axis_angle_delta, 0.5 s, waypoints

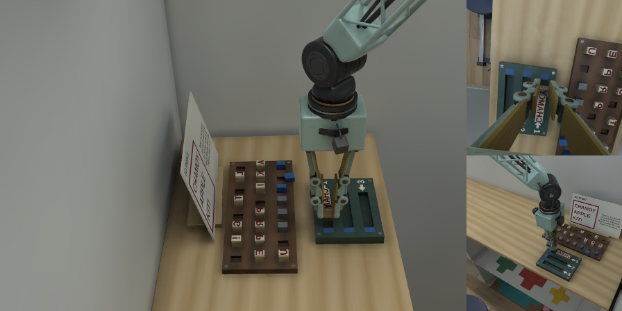R 567 548 957, -1 0 -100, 0 100 0, 19. Base. Camera -440 648 1850, 80 7 -60, 4 -100 -6

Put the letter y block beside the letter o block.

position: 0.1 -0.1 -1.2; rotation: -0.22 -0.96 0.16 1.0; gripper: 1.1
base: -0.1 0.0 0.0
